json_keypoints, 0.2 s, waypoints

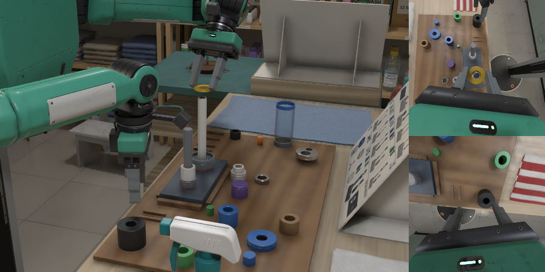R 472 -245 122, 0 0 -100, 28 -96 0, 70. L 513 46 244, -12 -56 -82, -98 21 -1, 40. Base. Camera 860 -1105 619, -26 88 -39, 96 29 1
{"right": {"points": [471.6, -244.7, 242.3, 459.1, -201.3, 122.3, 484.5, -288.0, 122.3]}, "left": {"points": [527.7, 113.5, 342.2, 484.2, 52.5, 243.8, 542.7, 39.6, 244.1]}, "base": [0.0, 0.0, 0.000]}

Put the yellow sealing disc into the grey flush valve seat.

{"right": {"points": [468.5, -271.3, 214.1, 455.9, -228.3, 93.9, 481.3, -315.0, 94.2]}, "left": {"points": [526.7, 114.4, 331.6, 487.0, 52.5, 233.5, 535.9, 41.4, 233.5]}, "base": [0.2, 0.0, 0.000]}
